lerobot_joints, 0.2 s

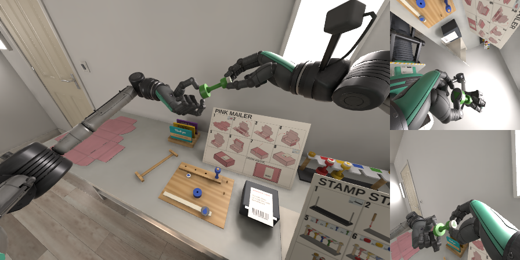R joints 73 58 -49 127 57 -39 83, 481 -25 473, 23 83 -50, 90 1 44, 13, tips 15 34 124, 25 62 125, 5 62 125, -10 43 56, -22 42 51. L joints 68 40 -47 81 145 -83 130, 489 47 435, -11 -88 47, 40 39 83, 17, tips 16 -24 107, 17 -67 107, 7 -44 68, -10 -42 60, -22 -41 55. Torso joints 298. Base. Head 9 31. Camera 121 13 570, 80 13 -58, 15 -99 -1
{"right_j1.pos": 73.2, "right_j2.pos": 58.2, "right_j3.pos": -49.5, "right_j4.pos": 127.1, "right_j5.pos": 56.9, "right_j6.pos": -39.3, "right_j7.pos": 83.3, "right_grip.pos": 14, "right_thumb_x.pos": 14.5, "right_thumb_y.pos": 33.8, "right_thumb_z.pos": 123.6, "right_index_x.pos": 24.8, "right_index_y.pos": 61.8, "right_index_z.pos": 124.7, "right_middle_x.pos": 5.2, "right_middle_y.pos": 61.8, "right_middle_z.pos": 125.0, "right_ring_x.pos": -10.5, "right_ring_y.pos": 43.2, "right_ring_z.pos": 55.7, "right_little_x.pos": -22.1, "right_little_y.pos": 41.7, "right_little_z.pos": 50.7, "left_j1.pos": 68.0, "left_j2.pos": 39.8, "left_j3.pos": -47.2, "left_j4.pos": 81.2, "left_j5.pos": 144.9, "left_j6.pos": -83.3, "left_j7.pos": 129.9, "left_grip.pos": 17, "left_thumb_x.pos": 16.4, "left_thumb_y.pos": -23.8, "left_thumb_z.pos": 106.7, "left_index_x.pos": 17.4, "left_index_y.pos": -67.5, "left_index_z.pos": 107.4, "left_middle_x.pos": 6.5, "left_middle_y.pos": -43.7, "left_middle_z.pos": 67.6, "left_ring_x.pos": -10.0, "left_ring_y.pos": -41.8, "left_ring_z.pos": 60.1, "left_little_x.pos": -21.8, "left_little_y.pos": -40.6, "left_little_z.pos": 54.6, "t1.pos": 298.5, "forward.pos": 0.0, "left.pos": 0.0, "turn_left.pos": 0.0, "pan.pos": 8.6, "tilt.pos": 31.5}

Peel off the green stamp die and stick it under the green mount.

{"right_j1.pos": 73.1, "right_j2.pos": 57.9, "right_j3.pos": -49.6, "right_j4.pos": 127.1, "right_j5.pos": 56.6, "right_j6.pos": -39.4, "right_j7.pos": 83.5, "right_grip.pos": 1, "right_thumb_x.pos": 16.8, "right_thumb_y.pos": 50.5, "right_thumb_z.pos": 117.7, "right_index_x.pos": 22.7, "right_index_y.pos": 52.0, "right_index_z.pos": 121.6, "right_middle_x.pos": 5.6, "right_middle_y.pos": 53.7, "right_middle_z.pos": 121.6, "right_ring_x.pos": -10.7, "right_ring_y.pos": 43.5, "right_ring_z.pos": 55.6, "right_little_x.pos": -21.3, "right_little_y.pos": 40.8, "right_little_z.pos": 51.1, "left_j1.pos": 68.0, "left_j2.pos": 39.8, "left_j3.pos": -47.1, "left_j4.pos": 81.2, "left_j5.pos": 145.0, "left_j6.pos": -83.4, "left_j7.pos": 129.8, "left_grip.pos": 15, "left_thumb_x.pos": 16.5, "left_thumb_y.pos": -24.3, "left_thumb_z.pos": 105.7, "left_index_x.pos": 17.5, "left_index_y.pos": -65.0, "left_index_z.pos": 107.1, "left_middle_x.pos": 6.5, "left_middle_y.pos": -43.7, "left_middle_z.pos": 68.1, "left_ring_x.pos": -10.1, "left_ring_y.pos": -41.9, "left_ring_z.pos": 59.8, "left_little_x.pos": -21.4, "left_little_y.pos": -40.6, "left_little_z.pos": 54.6, "t1.pos": 298.5, "forward.pos": 0.0, "left.pos": -0.1, "turn_left.pos": 0.0, "pan.pos": 8.5, "tilt.pos": 31.5}
